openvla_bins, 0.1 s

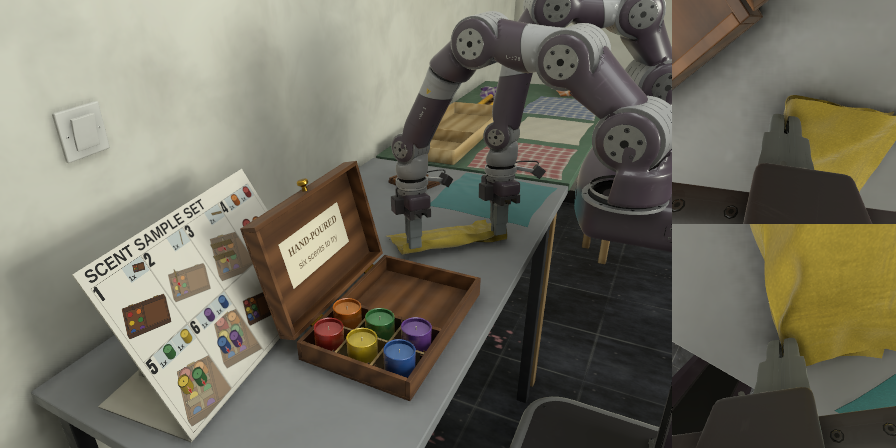R 382 11 1301, 7 94 34, -24 -32 92, 2. L 178 41 1262, 8 93 37, -23 -34 91, 2. Base. Camera 650, -6 -89 -45

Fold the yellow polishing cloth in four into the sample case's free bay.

129 132 126 128 128 128 9 129 133 126 128 128 128 4 128 128 128
